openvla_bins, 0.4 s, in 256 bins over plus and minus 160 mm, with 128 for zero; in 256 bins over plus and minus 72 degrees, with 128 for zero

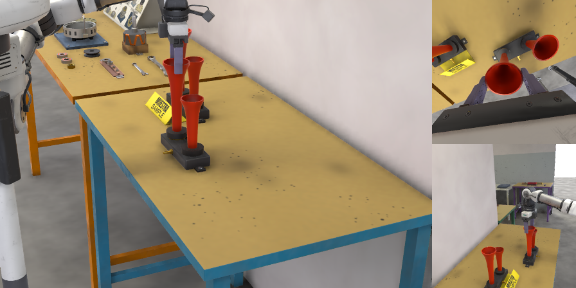R -105 -210 1898, -2 91 41, 19 41 -89, 71. Base. Camera 826, 1 -91 -41

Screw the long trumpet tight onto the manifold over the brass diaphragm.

127 128 128 127 206 162 155 128 128 128
